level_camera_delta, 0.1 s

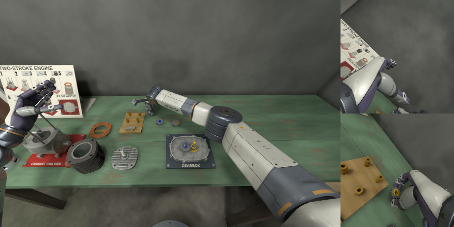R -126 539 568, -1 100 1, -41 -1 91, 34, tips 14 21 124, 23 69 125, 6 71 125, -10 40 63, -21 40 57. L -403 254 351, 78 -11 62, 62 31 -72, 96, tips 15 12 123, 21 -106 124, 4 -106 125, -13 -107 122, -28 -104 102. Base. Camera 554, 0 70 71, 100 0 0

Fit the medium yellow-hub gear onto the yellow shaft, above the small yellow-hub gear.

R501498501500500500485t501515498i499494499m500493498r500500498l501500499 L500500501 B500500500
